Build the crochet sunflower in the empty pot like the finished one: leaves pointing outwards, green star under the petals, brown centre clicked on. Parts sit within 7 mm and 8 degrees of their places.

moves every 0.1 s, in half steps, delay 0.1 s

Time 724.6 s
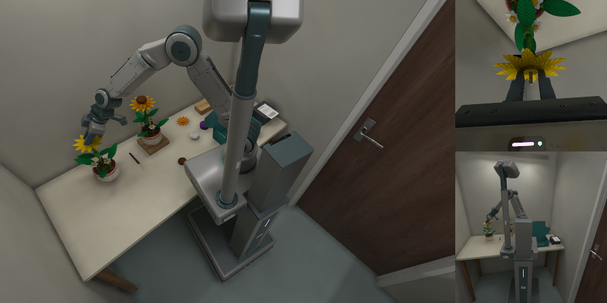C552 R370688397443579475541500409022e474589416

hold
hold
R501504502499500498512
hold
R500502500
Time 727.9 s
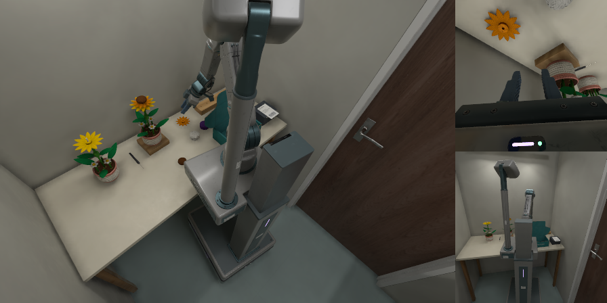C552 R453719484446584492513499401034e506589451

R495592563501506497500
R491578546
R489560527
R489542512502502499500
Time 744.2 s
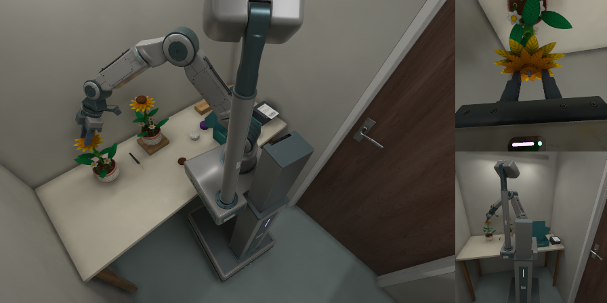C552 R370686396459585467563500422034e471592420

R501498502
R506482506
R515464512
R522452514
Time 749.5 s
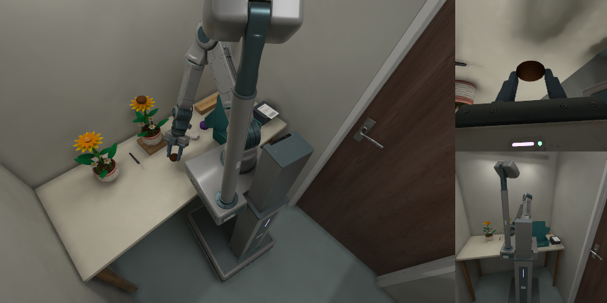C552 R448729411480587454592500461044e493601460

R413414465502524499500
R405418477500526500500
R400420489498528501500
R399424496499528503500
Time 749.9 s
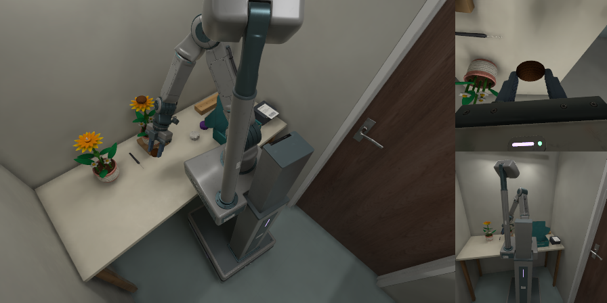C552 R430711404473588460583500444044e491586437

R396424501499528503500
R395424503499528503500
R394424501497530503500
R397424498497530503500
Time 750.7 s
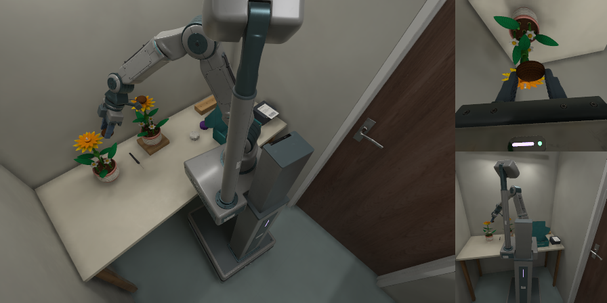C552 R387680403456585473553500415044e487581415

R458490489499512503500
R471504489
R483508493
hold
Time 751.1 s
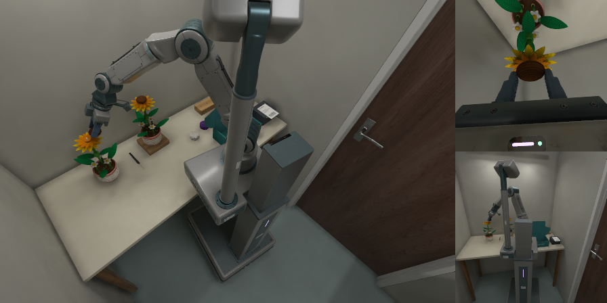C552 R378678401453585475547500412044e482583411

hold
R502500499
hold
R494500496
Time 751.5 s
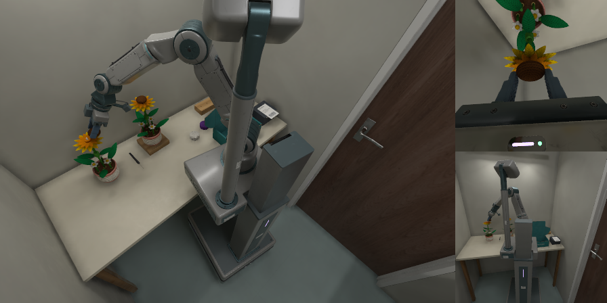C552 R378678401453585475547500412044e481583412

R484500491
R476502487
R474504488
R479504488
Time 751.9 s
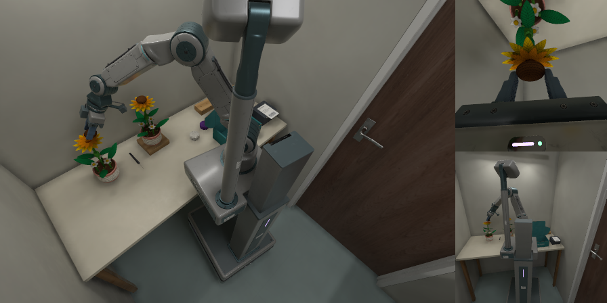C552 R374679399453585475547500412044e478585411

R482504491
R487504492
R490504495
R495506498
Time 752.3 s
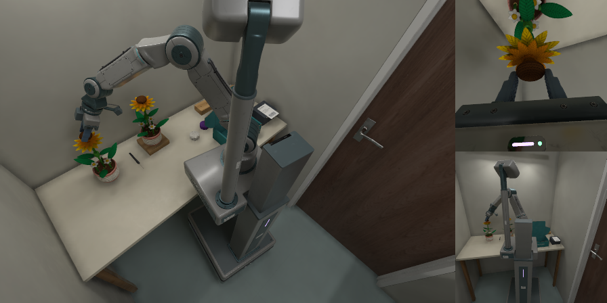C552 R370680397453585475547500412044e475587410

R498506501
R500508500
R500510500
R502508499
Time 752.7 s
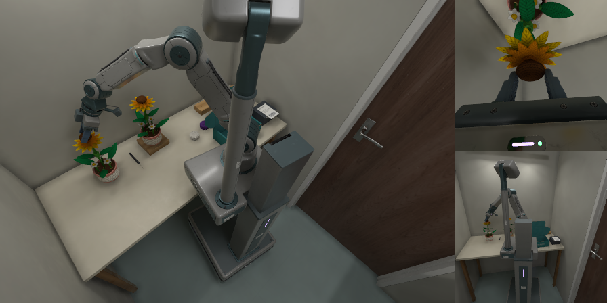C552 R370681397453585475547500412044e474587410

hold
hold
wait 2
R500504500
R500508500
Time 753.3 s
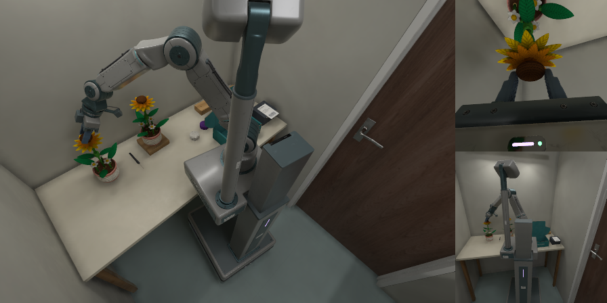C552 R370682397453585475547500412044e474588410

R498514501
R498516501
R497522499
R497526499
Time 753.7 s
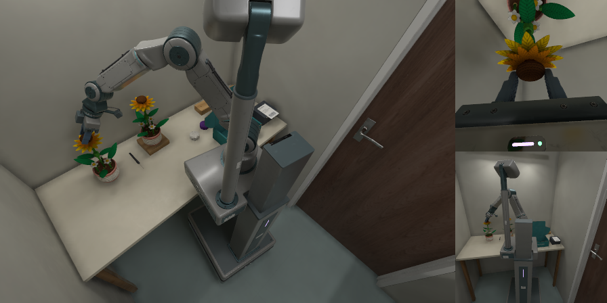C552 R370683397452584475547500412044e473588410

hold
R502524499501500496500
R502516499
R502508499
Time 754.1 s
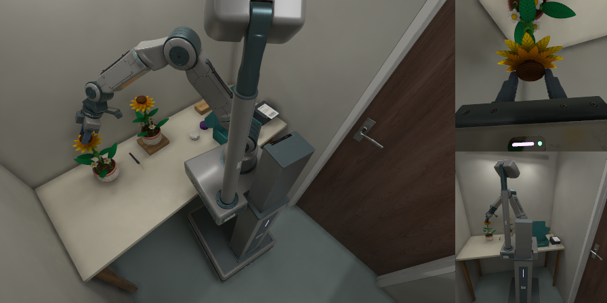C552 R369683397452584475546500411044e473588411

R503502501
R503496501
R502492499
R502490499
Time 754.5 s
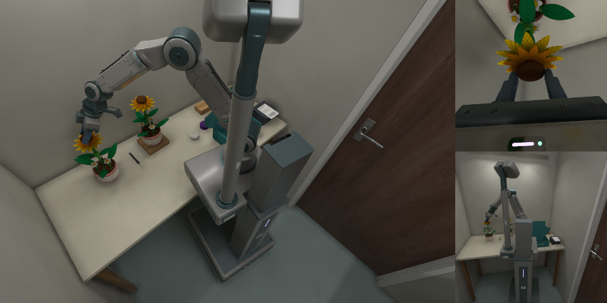C552 R370683397453585475547500412044e473588410

hold
hold
R500498500
hold
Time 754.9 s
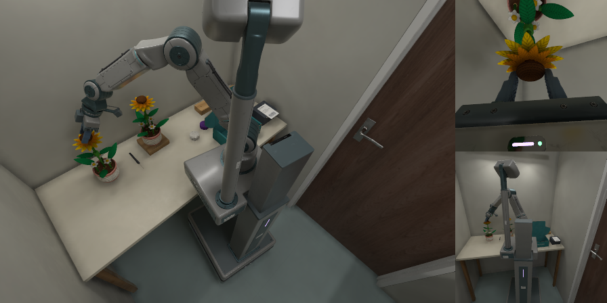C552 R370682397453585475547500412044e474588410

hold
hold
R500506500
R500512500
R500510500
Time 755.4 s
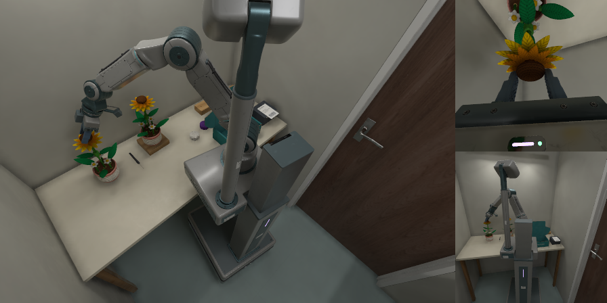C552 R370683397453585475547500412044e473588410

hold
hold
hold
R500502500500500500514
hold
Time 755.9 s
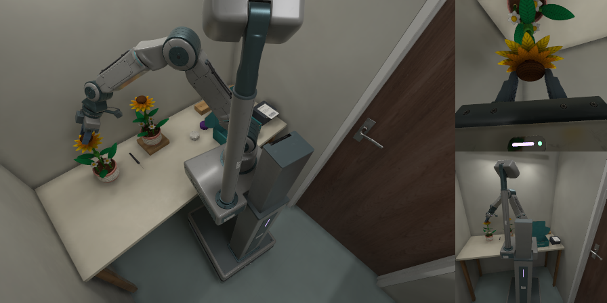C552 R370683397453585475547500412044e473588410

hold
hold
R505488502
R513472508e521486505
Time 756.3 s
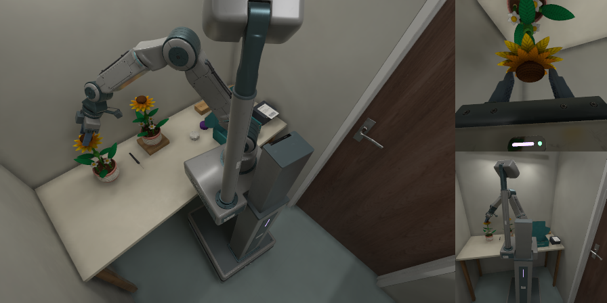C552 R370684397453585475547500412058e473588410

R520458510e531480504
R521450512e535478498
R522464520511500496500e528482484
R526492537529498487500
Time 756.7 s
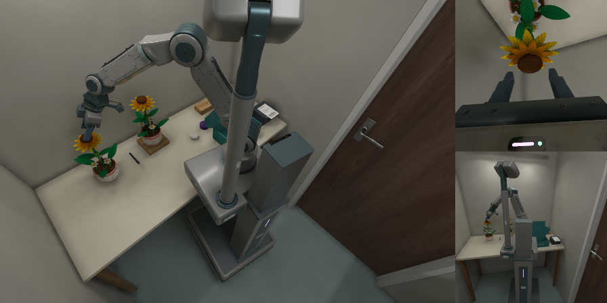C552 R373676398453585475547500411058e479584410

R531516551541494477500
R534534560543490466500
R539552567535488456500
R541566568522490448500
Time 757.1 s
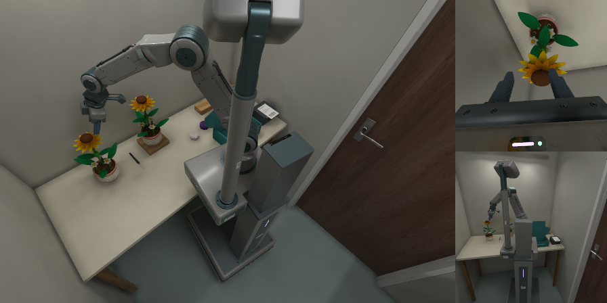C552 R380678408468595497552515416058e478584403

R523582560504494456500
R491596539481502477500
R467598527470506500500
R458586519474504522500
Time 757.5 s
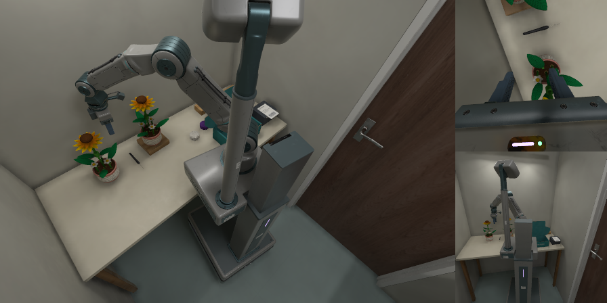C552 R384695420496600499558501419058e463596408

R464568511483504529500
R476550504493502524500
R485538501498500513500
R493530498
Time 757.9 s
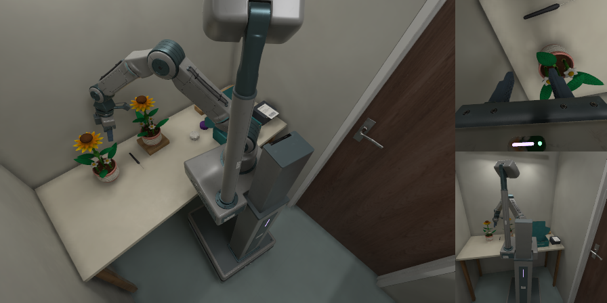C552 R376710423481597486556499417058e458603418

R497520497
hold
hold
hold
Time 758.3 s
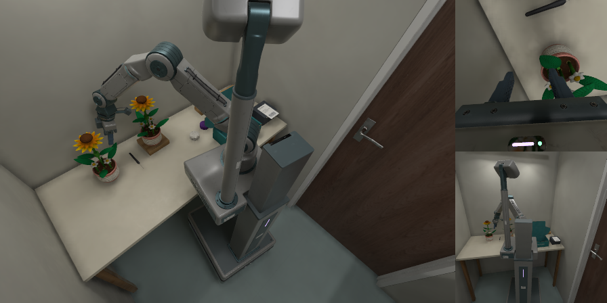C552 R375715423479597486556500417058e457605419

hold
R499522498500500500460
R497544497500500500460
R495544498500500500460
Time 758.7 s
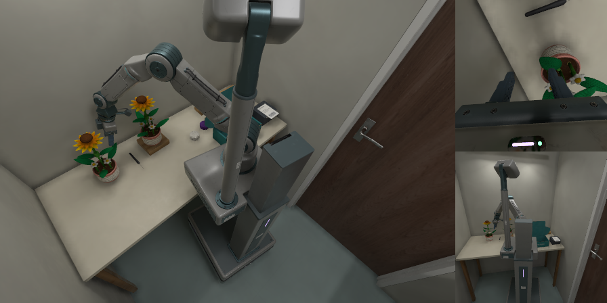C552 R375718423479597486556500417041e456606419

R497528497500500500482
R506512498
R512504498
R516500498
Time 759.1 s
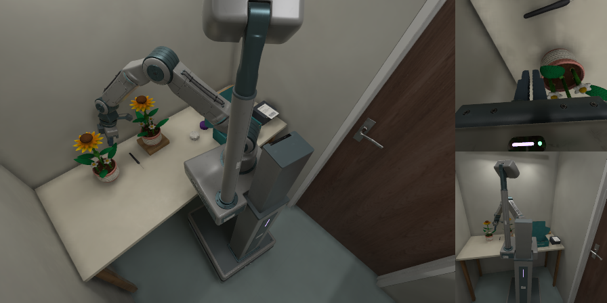C552 R375723422479597486556500417005e453609419

R516498497
R516498497
R514498497
R516500498
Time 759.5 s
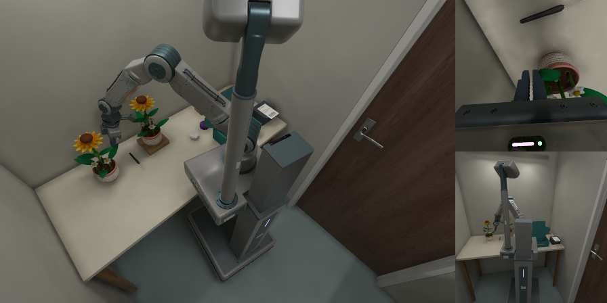C552 R378723421479597486556500417005e455607419

R515500499
R508500499
hold
hold
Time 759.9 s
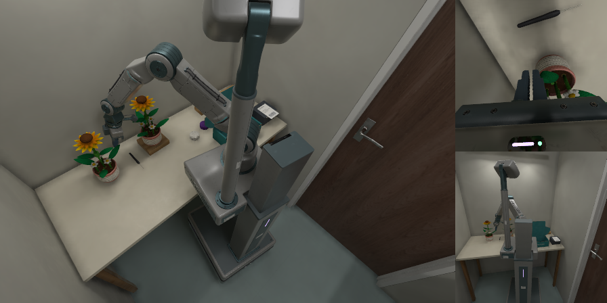C552 R381723421479597486556500417005e456606419

hold
hold
hold
R496500501
R492496503
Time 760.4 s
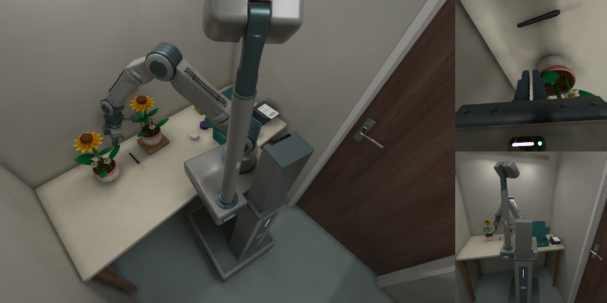C552 R381723421479597486556500417005e456606419

R491492503
R491484503
R493474505
R498464505
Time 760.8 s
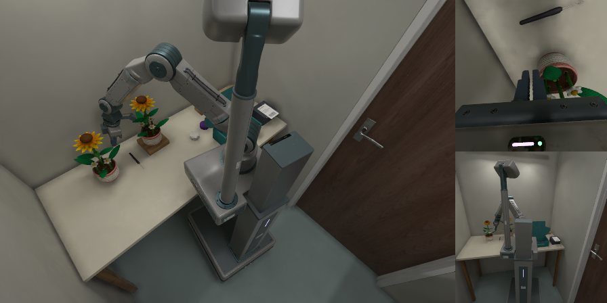C552 R379721422479597486556500417005e456606419

R503464503
R504478501
hold
R500500500
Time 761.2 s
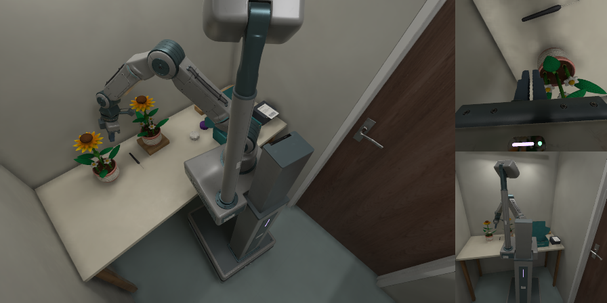C552 R379715422479597486556500417005e459603418

hold
R503496501
R508476510502496493500e508492504
R516450520505490485500
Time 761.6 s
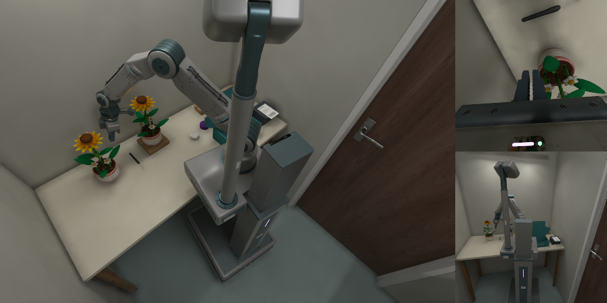C552 R379714423480597486557500418005e459602418

R523426536512476479500
R530414549519462476500
R531406559527454482500
R530404561535450490500
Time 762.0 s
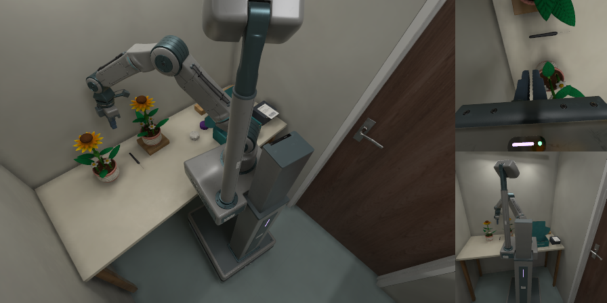C552 R384698431496600494572499431005e462599417

R526402561540450500500
R519404559540454511500
R513406555537460527500
R509408548534468541500
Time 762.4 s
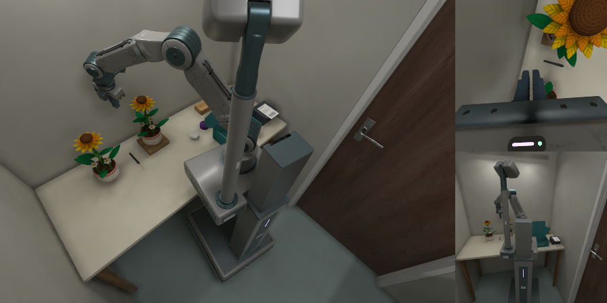C552 R389677444490597521591518463005e472589412

R504414535522478551500
R497424522512486557500
R493438509501494561500
R491448493490502563500
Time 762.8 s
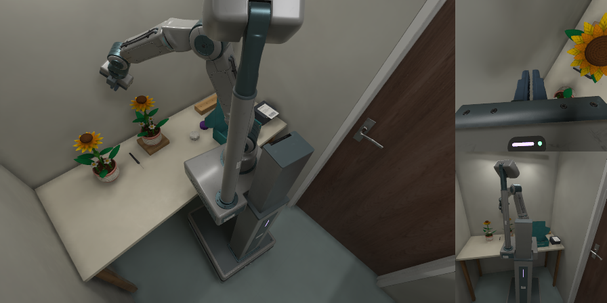C552 R389660451450581530580557481005e493577409

R488458477482510562500
R486468467476516557500
R485482457474518547500
R485492452475518538500
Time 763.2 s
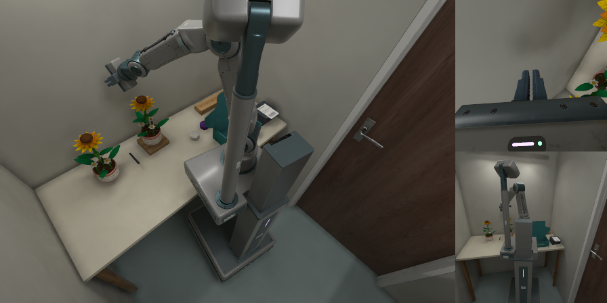C552 R387652445422557526547581465005e504573406

R483498447475520537500
R481506435471526538500
R479516416469532539500
R478526402467538537500
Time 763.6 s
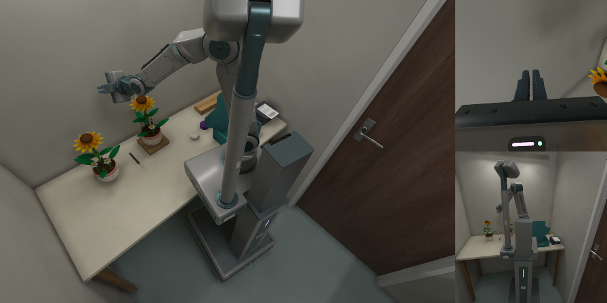C552 R383652432413539531516580443005e502574400

R478534395468542535500
R479542393469542532500e428534441
R479548393472542529500
R478552395473544526500
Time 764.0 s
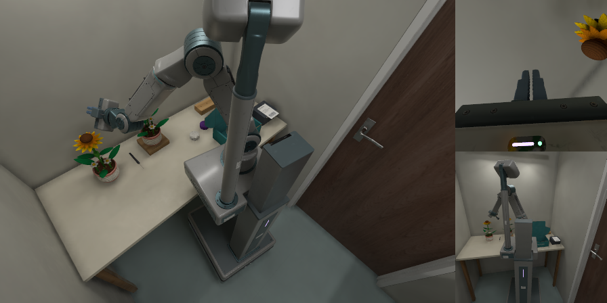C552 R379660409417527549478564427005e490579389

R476556396475542526500
R475564401476542528500
R475570407478542527500
R471576413480542528500
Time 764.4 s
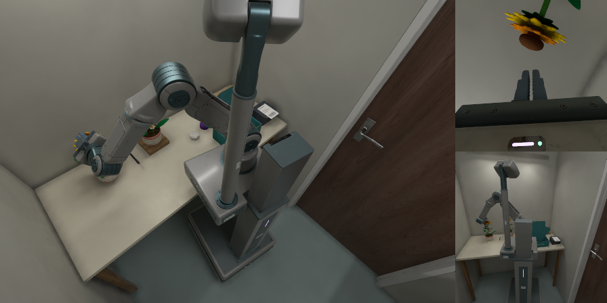C552 R373673388431523569443542429005e472593372

R466582421480542528500
R461594437483540529500
R456602460485536529500
R451606492489528527500
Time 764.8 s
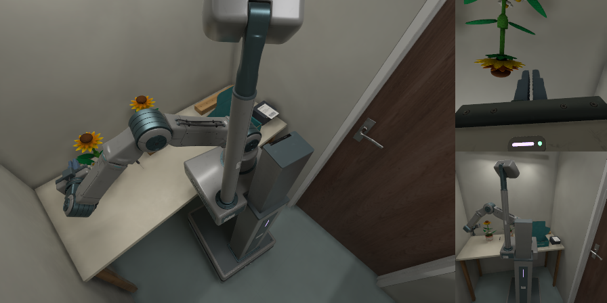C552 R366692372451520585417519447005e455619357

R450600522492520524500
R456582543496512518500
R464560549498504513500
R474540541499500509500
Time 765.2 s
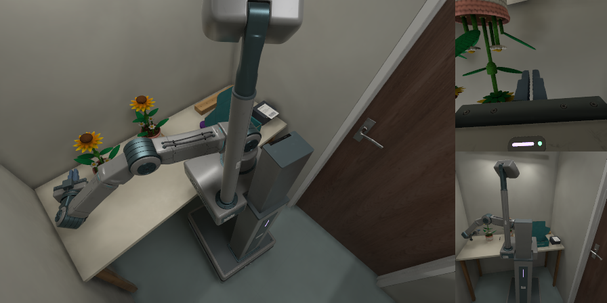C552 R356712377461518590409503460005e444648355

R482526532
R488520526
R492514520
R497506510
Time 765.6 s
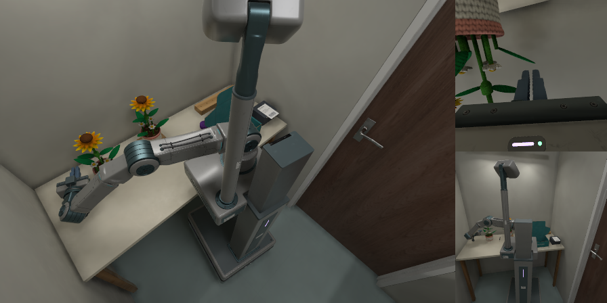C552 R353718384460517590409500460005e441655359

R499500503
hold
hold
R497510516
R492520531e496514506
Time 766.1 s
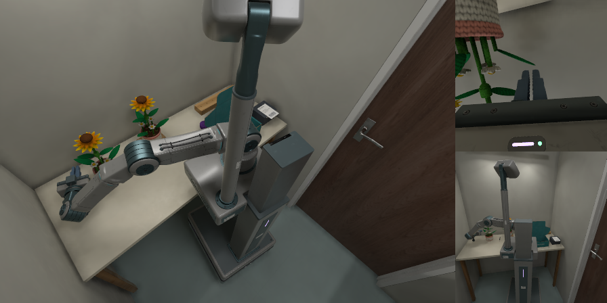C552 R352718385460517590409500459005e441656359

R492522531
R494512519
R495506515
R493502517
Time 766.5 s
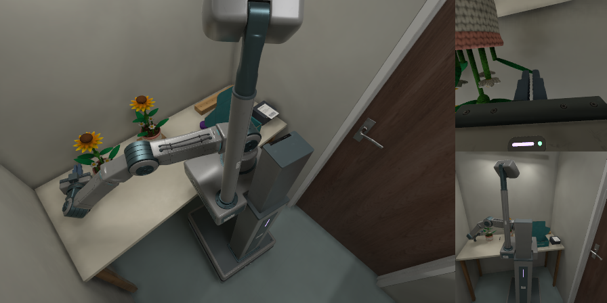C552 R351722390460517590409500459005e440658361

R491500516
R491498516
R493500515
R493500515
